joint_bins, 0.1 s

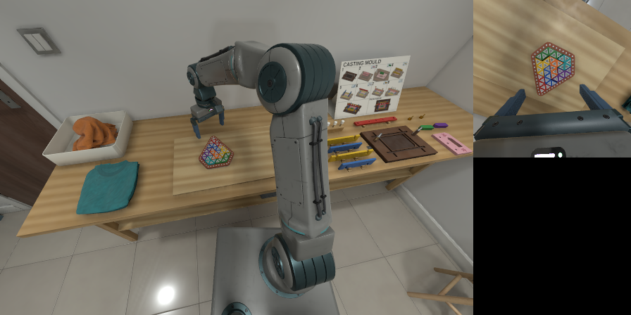R joints -13 29 23 90 -12 64 -3, 524 266 171, 0 0 -100, -67 74 0, 110. Torso joints 427. Camera -1 151 651, 61 1 -79, 1 -100 0

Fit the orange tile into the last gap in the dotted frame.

done
